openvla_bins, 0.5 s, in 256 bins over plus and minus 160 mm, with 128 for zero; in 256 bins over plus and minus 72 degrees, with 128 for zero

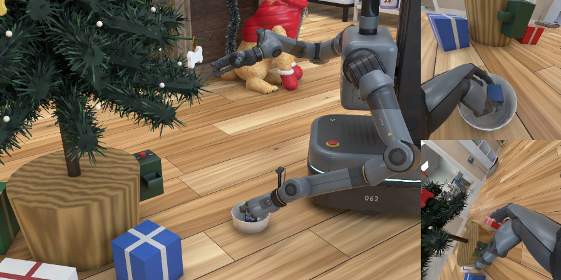R 60 -297 1927, -58 48 -66, -74 4 68, 96, tips 17 -13 122, 29 106 124, 6 107 125, -18 107 121. L 147 256 1764, -18 42 89, 91 -27 31, 24, tips 17 -19 124, 26 -74 125, 6 -45 63, -14 -42 57. Camera 1030, -4 -91 -42

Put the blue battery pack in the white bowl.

128 128 128 128 128 128 255 128 128 128 128 128 128 128 128 128 128 128 128 128 128 128 128 128 128 74 122 164 140 131 92 143 128 128 128 128 128 128
